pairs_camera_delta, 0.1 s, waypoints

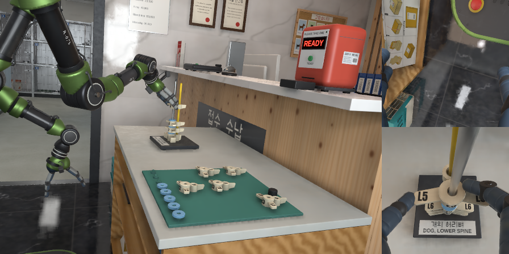R -88 -104 1367, 58 69 43, 47 15 -87, 71, tips 0 -45 145, 12 29 145, -12 58 146. L -534 260 1293, 13 94 31, -89 24 -38, 126, tips 0 75 145, 12 -74 147, -12 -74 147. Base. Camera 1118, 9 -97 -21

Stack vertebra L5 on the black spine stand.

R: position x=-3 y=+33 z=+7 rotation rx=+0.0 ry=+0.1 rz=-0.1 grip=-15 thumb thumb_x=+0 thumb_y=+30 thumb_z=-7 index index_x=+0 index_y=-10 index_z=-2 middle middle_x=+0 middle_y=-47 middle_z=-6 | L: position x=+0 y=+0 z=-1 rotation rx=+0.2 ry=+0.2 rz=-0.2 | base forward=+0 left=+0 turn_left=+0.0
